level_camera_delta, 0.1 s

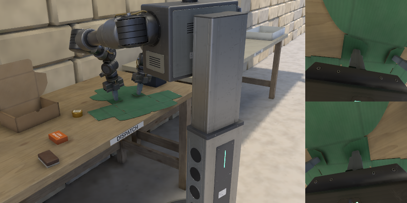R -102 624 1707, -23 97 1, 81 18 56, 0. L -230 624 1618, 6 97 22, 81 -18 56, 0. Base. Camera 645, -1 37 93, 100 3 0

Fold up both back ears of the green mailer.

R500505500500500500501 L500505500500500500500 B500500500
